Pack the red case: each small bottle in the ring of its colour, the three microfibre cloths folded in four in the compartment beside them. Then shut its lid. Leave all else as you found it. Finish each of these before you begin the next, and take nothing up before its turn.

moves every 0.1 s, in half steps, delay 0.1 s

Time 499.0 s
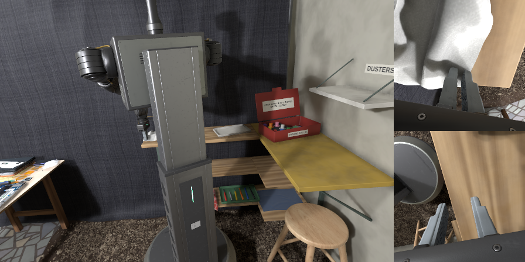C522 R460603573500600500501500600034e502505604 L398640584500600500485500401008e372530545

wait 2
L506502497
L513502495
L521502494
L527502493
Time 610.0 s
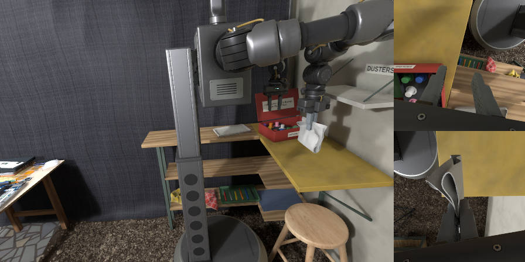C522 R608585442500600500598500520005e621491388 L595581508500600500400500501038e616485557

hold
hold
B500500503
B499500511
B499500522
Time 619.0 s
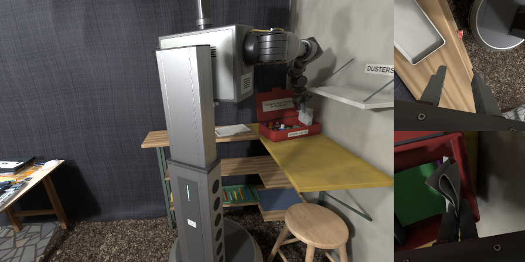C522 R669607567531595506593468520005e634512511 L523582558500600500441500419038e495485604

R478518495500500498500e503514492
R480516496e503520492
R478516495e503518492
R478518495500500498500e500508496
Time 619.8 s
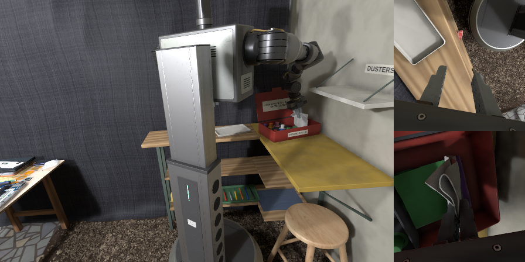C522 R660615565533594507592466520005e635516509 L523582558500600500441500419038e495485604

R480520496
R480518496500500498500
R482520496
R482522496500500498500
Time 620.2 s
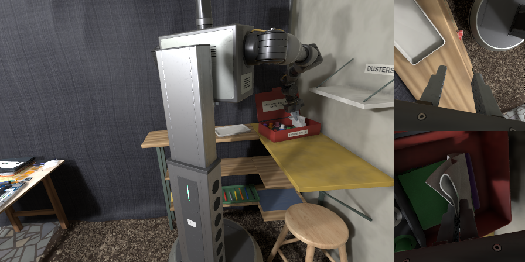C522 R656619565534594507592465520005e634519509 L523582558500600500441500419038e495485604

R482522496
R482520496502500498500
R484520496502500498500
R488520497500500496500
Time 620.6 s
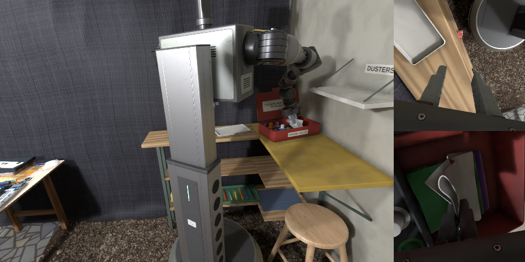C522 R653623564535593508591464520005e634522510 L523582558500600500441500419038e495485604

R492520499
R496520500
R500520500500500498500
R502518500
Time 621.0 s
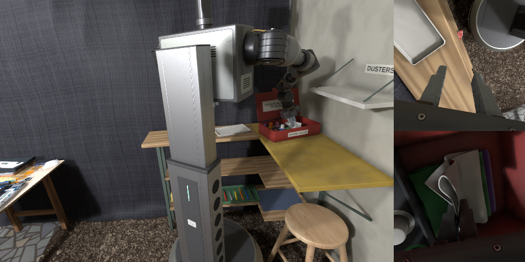C522 R651628563536593507591463520005e632525510 L523582558500600500441500419038e495485604

R502514500
R502510500
hold
R500502500
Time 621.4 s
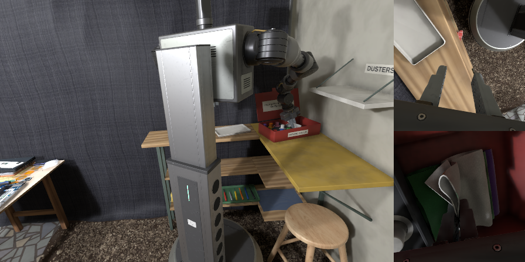C522 R652630564537593508591462520005e631528511 L523582558500600500441500419038e495485604

hold
hold
R498500498499500506510
R494500497499500510513
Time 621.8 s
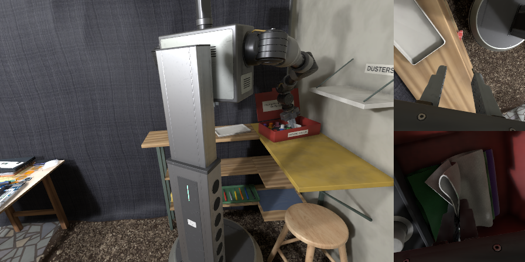C522 R652631564537593508591463520005e631528511 L523582558500600500441500419038e495485604

R494500499499500512500
R492502499497500512519
R492502499496500514500
R492502499496500514500
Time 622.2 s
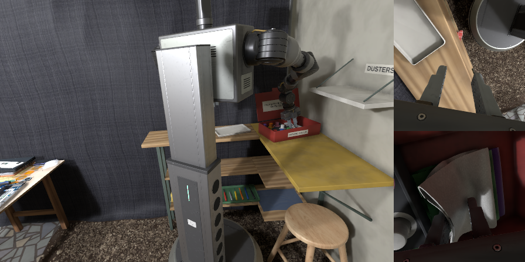C522 R650631563529596506593471520026e631528510 L523582558500600500441500419038e495485604

R496500498499500508500
hold
hold
hold
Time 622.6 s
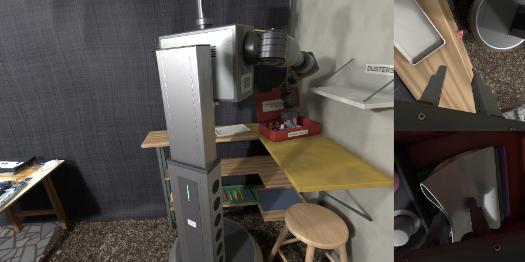C522 R650631563524597505595476521026e632528510 L523582558500600500441500419038e495485604

R496498500500500502500
R492496499500500504503
R488492497497500506500
R484488496497500508500
R484484496499500510497
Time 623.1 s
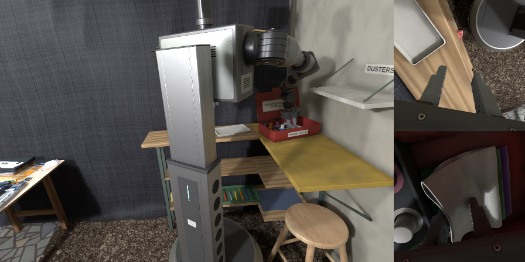C522 R648630563522598505595478521029e632527510 L523582558500600500441500419038e495485604

R488478497499500510500
R494470499497500510500
R496464502497500508500
R498462500499500508500e513470495
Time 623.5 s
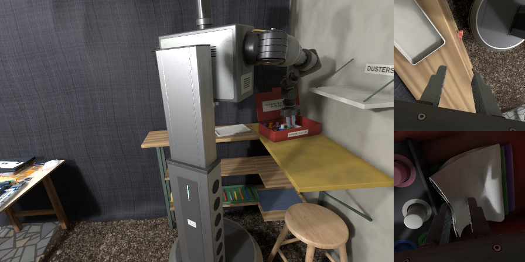C522 R646626562515599503597485521026e634524509 L523582558500600500441500419038e495485604

R498464498499500508500e512472497
R500470498499500508503e508474499
R498478500e504482500
R498488500e502490500
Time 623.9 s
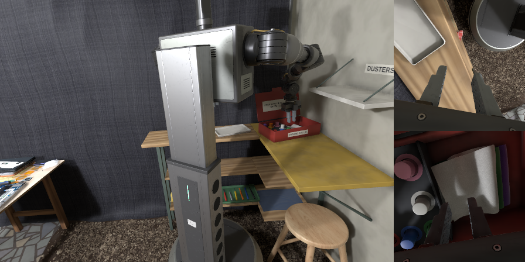C522 R646619562510599502597490521026e636519508 L523582558500600500441500419038e495485604

hold
hold
hold
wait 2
R498490500500500502500 L515500490499496494500
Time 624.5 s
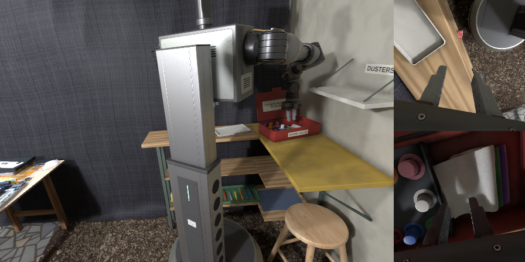C522 R645617562509600502597491521029e636517508 L523582558500600500441500419038e495485604

R496480498 L531500480495492487500
R497466496500498502500 L552498466492488479500
R495460493 L566498458489486473500
R493456495500498500500 L574496453488484468500
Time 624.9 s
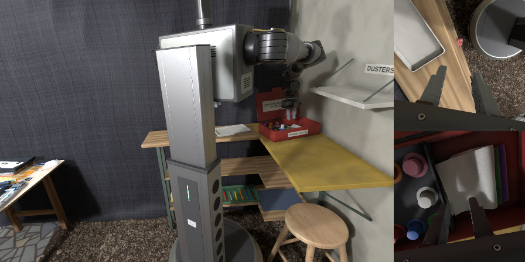C522 R645614562508600502597492522029e637515507 L529582555508600497445502416038e496487604

R491456495498498500500 L574498455490482469500
R487458494498496502500 L574498457490482469500
R485460492 L575498459488484468500e521530492
R479462489 L573498466488484468500e517540496
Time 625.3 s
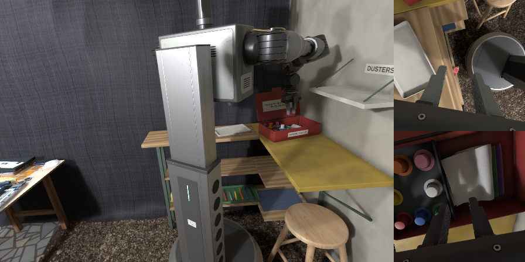C522 R643605561508600502597492524029e640509505 L544581546530595492457506410038e501493603

R473462487500500502500 L568500474488482468500e506552503
R466464484500500504500 L554498484488482468500
R458466481500502504500e510470487 L541500493490482469500
R450468478500502504500e505466491 L535498496490484469500
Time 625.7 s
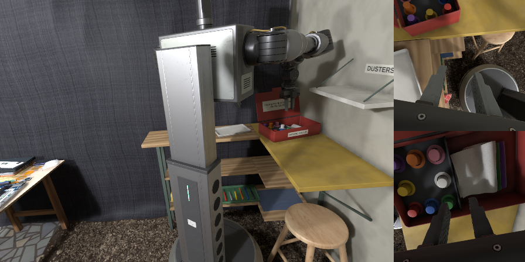C522 R638597558506600502597494524029e642504502 L557581540550586489469506405038e502502603

R449470476497502506500e503468494 L533498496488484466500
R449474474497502506500e505476491 L532498498488482466500
R453474474e503472492 L532498502490482469500
R455480468498502504500e505472489 L534500502490484469500
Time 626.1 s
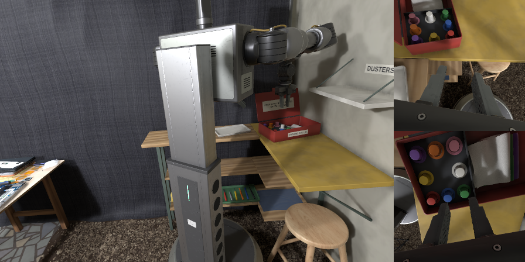C522 R628591553503600501597496523029e643498500 L565580539569572490482504402038e494519606

R462478465499502506500e506474487 L534498502488484468500
R467484460 L532500504488482468500
R473486458 L529496508490482467500
R479490455498500502500 L529496512490482467500
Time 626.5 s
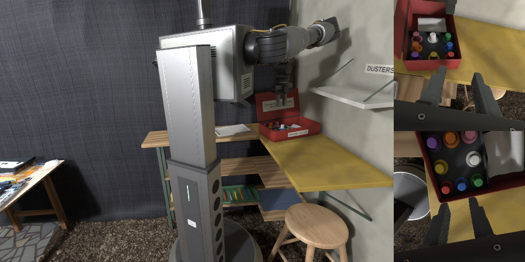C522 R620587546501600501598499522029e645493497 L572580539583555494494498400038e476549601

R486492452498500502503 L526498515490480467500
R492494451 L524498517490480467500
R494498447 L522498517490480467500
R497498445 L520494519490480467500
